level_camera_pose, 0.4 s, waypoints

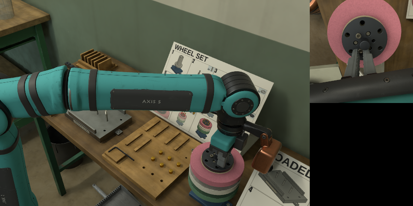R 185 637 548, 0 100 0, 60 0 80, 9. Base. Camera 1644, 0 62 78, 100 0 0
R546659387500600500560500580009 B500500500

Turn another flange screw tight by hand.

R545659386500600500600500501006
